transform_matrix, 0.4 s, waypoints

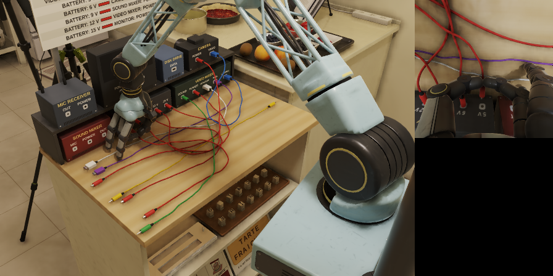R 794 -78 33, 7 -5 -100, 17 99 -4, 0, tips 0 -13 158, 30 94 177, 0 7 161, -30 94 177. Camera -56 687 832, 48 -66 -59, -81 -59 0
matrix: -0.983 0.166 0.075 0.794 0.162 0.986 -0.049 -0.078 -0.082 -0.036 -0.996 0.033; gripper: 0.000; thumb: 0.000 -0.013 0.158; index: 0.030 0.094 0.177; middle: 0.000 0.007 0.161; ring: -0.030 0.094 0.177

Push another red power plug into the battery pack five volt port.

matrix: -0.983 0.166 0.075 0.810 0.162 0.986 -0.049 -0.079 -0.082 -0.036 -0.996 0.031; thumb: 0.000 -0.008 0.155; index: 0.030 0.094 0.176; middle: 0.000 -0.001 0.156; ring: -0.030 0.094 0.176
